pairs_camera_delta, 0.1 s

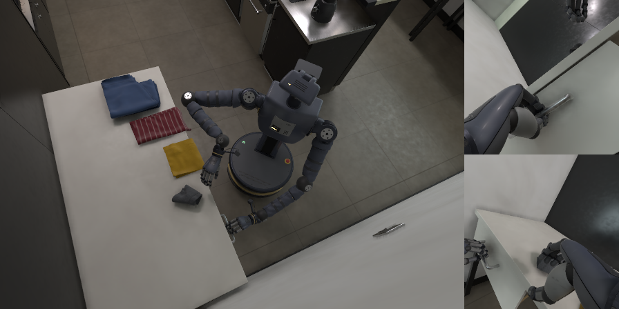R -105 142 1473, -11 80 58, -44 49 -75, 56, tips 15 11 125, 21 82 125, 4 82 125, -13 83 122, -28 85 109. L -29 405 1538, -89 44 10, 24 27 93, 0, tips 15 -43 122, 20 -51 124, 5 -49 122, -13 -50 121, -28 -58 109. Base. Camera 2252, 11 -41 -90

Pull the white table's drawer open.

R: position x=+2 y=-2 z=-1 rotation rx=-0.1 ry=-0.1 rz=+0.0 grip=+1 thumb thumb_x=+0 thumb_y=+0 thumb_z=+0 index index_x=+0 index_y=+0 index_z=+0 middle middle_x=+0 middle_y=+0 middle_z=+0 ring ring_x=+0 ring_y=+0 ring_z=+0 | L: position x=+17 y=-6 z=+3 rotation rx=+0.2 ry=-0.1 rz=-0.1 thumb thumb_x=+6 thumb_y=-35 thumb_z=-21 index index_x=-1 index_y=+18 index_z=-9 middle middle_x=+0 middle_y=+4 middle_z=-2 ring ring_x=+1 ring_y=+5 ring_z=-2 little little_x=+1 little_y=+3 little_z=-1 | base forward=+0 left=+0 turn_left=+0.0
